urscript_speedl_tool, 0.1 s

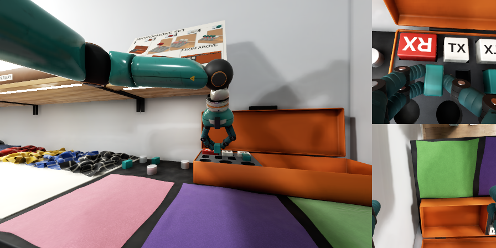R 386 -156 121, 0 100 0, -97 0 26, 126, tips 0 -75 146, 12 74 147, -12 74 147. L 110 72 433, 15 81 56, 96 1 -26, 17, tips 0 17 145, 12 -17 147, -12 -17 146. Base. Head 15 0. Camera 185, 0 0 100, 100 0 0

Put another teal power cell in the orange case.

speedl(in_tool([0.000, 0.000, 0.000, 0.00, 0.00, 0.00]), a=5) # right
rq_move(0) # right
set_thumb([0.000, 0.000, 0.000]) # right
set_index([0.000, 0.000, 0.000]) # right
set_middle([0.000, 0.000, 0.000]) # right
speedl(in_tool([-0.007, 0.132, 0.031, -0.01, -0.12, -0.06]), a=5) # left
rq_move(249) # left
set_thumb([0.000, 0.000, 0.000]) # left
set_index([0.000, 0.000, 0.000]) # left
set_middle([0.000, 0.000, 0.000]) # left
set_base([0.000, 0.000, 0.00])
set_head([0.00, 0.00])
